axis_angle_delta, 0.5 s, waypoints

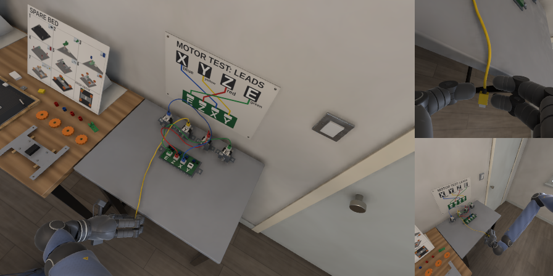R 599 -326 -20, 58 -47 -67, 3 -81 59, 22, tips 0 -23 158, 15 22 160, -15 21 160. Base. Camera 493 -522 838, 54 12 -83, 43 -89 15

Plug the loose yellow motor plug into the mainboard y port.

position: 0.1 0.1 0.1; rotation: -0.01 -0.80 0.60 0.3; gripper: 2.3; thumb: 0.0 0.0 0.0; index: 0.0 0.0 0.1; middle: 0.0 0.0 0.0
base: 0.0 0.0 0.0
